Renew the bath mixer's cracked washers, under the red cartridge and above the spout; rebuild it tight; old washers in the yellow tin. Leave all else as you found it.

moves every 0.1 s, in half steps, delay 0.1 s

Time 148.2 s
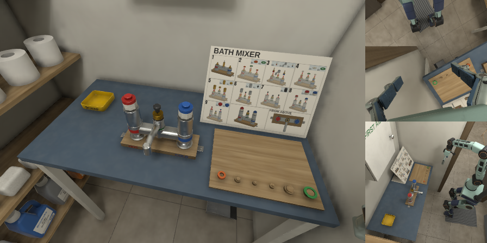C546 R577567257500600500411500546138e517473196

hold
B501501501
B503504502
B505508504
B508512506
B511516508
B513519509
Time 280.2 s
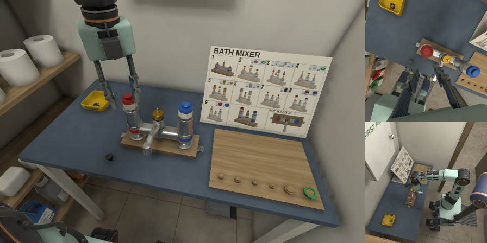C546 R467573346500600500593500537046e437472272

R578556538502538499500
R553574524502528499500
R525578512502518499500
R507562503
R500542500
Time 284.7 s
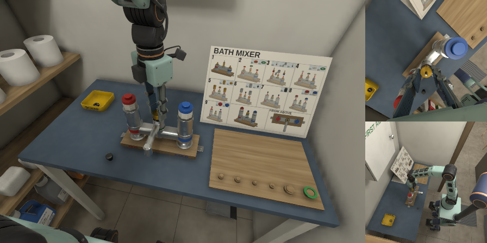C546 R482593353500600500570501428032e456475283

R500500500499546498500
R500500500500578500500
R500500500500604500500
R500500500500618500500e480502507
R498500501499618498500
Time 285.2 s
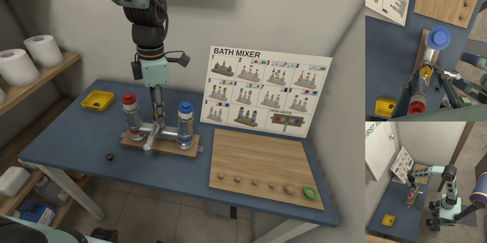C546 R482593353500600500512500401046e454475284

R497500500499620498500
R502500499500620500500
R502500499500618500500
R500500500500620500500
R500500500500622500500
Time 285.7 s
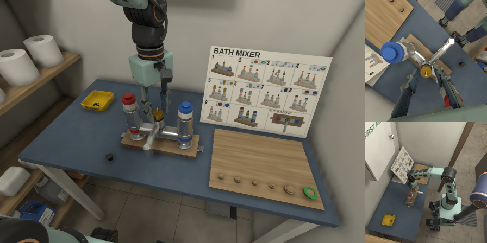C546 R482593352500600500416500446046e450475285

R500500500500620500500
R500500500500618500500
R500500500499620498500
R500500500500620500500e478504510
R500500500500618500500
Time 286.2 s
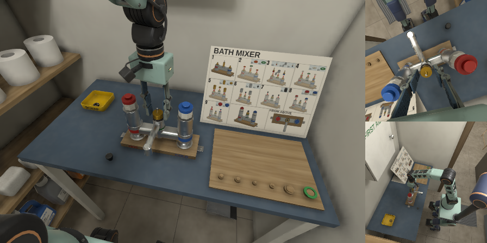C546 R482593352500600500415500553046e446476287

R500500500500618500500
R501500502500620500500
R500500500500620500500
R500500500500620500500
R500500500499618498500
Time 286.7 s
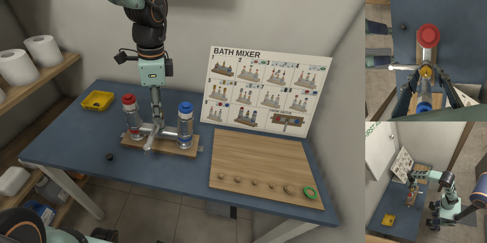C546 R482593352500600500511500599046e441477289

R500500500499610498500
R498500501500570500500e479506512
hold
hold
hold
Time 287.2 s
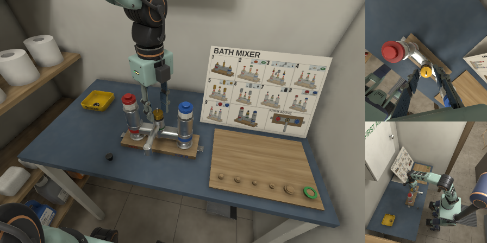C546 R482593353500600500568500573046e437478291

R500500500500500500460
R500500500500500500460
R500500500500500500460
R500500500500500500465
hold
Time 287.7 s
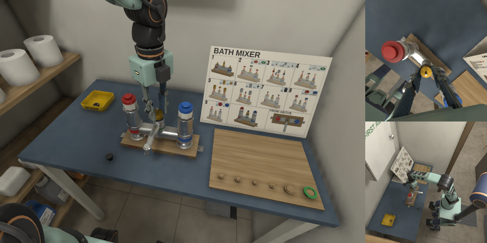C546 R482593353500600500568500573033e437478291

hold
R500500500500492500500
R500500500500450500500
R500500500500404500500
R500500500500382500500
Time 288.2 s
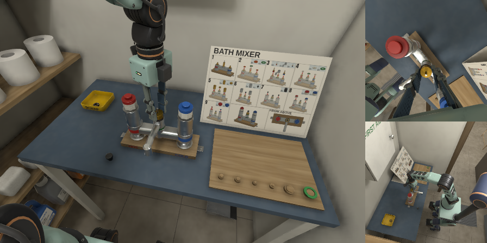C546 R482593353500600500537500593032e440477290

R500500500500384500500
R500500500501380502500
R500500500501380502500
R500500500500380500500
R500500500500380500500
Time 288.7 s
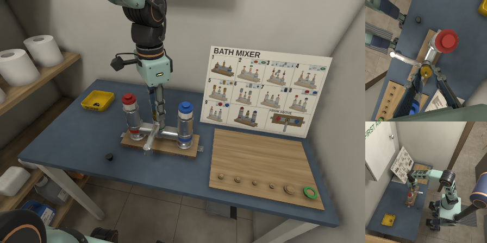C546 R482593352500600500433500574032e446476287

R500500500500382500500
R500500500500380500500
R500500500498382501500
R500500500498382501500
R500500500500378500500
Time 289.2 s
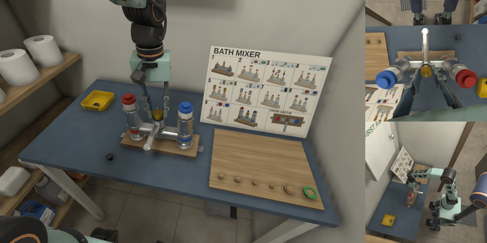C546 R482593352500600500404500472032e450475285

R500500500501380502500
R500500500500380503500
R500500500498382501500
R500500500500380500500e504502499
R500500500500378500500
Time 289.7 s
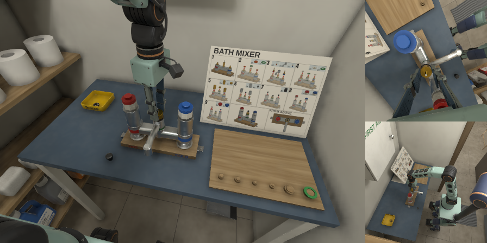C546 R482593352500600500483500401032e453475284

R500500500500378500500
R500500500500390500500
R500500500500430500500
R500500500500476500500
hold
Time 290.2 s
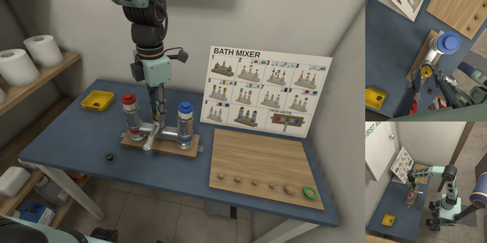C546 R482593353500600501556501417032e455475283

hold
R500500500500520500513
R500500500500544500500
R500500500500578500500
R500500500500604500500
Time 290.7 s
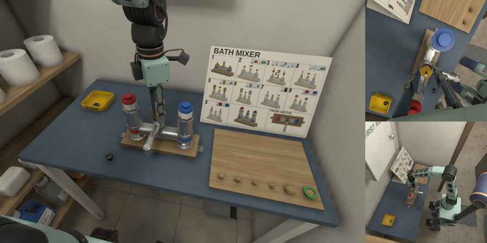C546 R482593353500600501527501404046e454475283

R500500500499618498500
R500500500500618500500
R498500501500618500500
R500500500500620500500
R500502500500622500500
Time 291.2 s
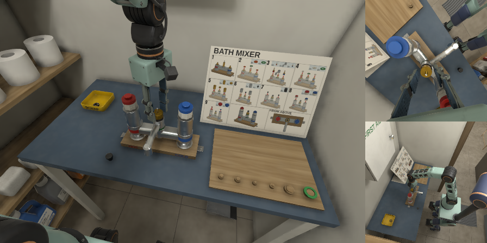C546 R482593353500600500426500433046e452475284

R500500500500620500500
R500500500500618500500e481502508
R500500500500620500500
R500500500500620500500
R500500500500620500500
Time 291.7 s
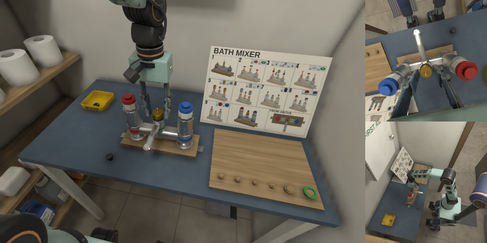C546 R482593353500600500407500538046e447476286

R500500500500620500500
R500500500500620500500
R500500500500620500500e476504512
R500500500500620500500
R500500500500620500500
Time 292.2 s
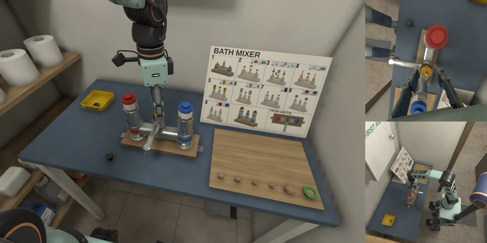C546 R482593353500600500495500600046e442476288

R500502500500616500500
R500500500500618500500
R497500500498610501500
R500500500498568501500
R501500502499526498500
